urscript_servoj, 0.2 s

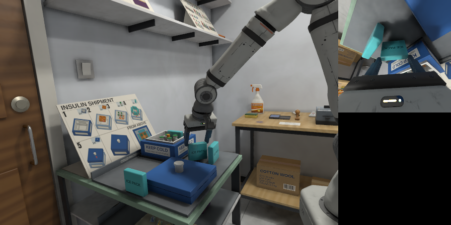R joints 13 10 124 -35 30 72, 504 -167 83, 25 -36 -90, 83 56 1, 75. Torso joints 401. Camera 331 578 333, 35 -92 -17, -94 -34 -7
servoj([0.2224, 0.1789, 2.1716, -0.6163, 0.5315, 1.2579])
rq_move(80)
set_torso([0.401])

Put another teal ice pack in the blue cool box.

servoj([0.2278, 0.1462, 2.1575, -0.5630, 0.5568, 1.1691])
rq_move(103)
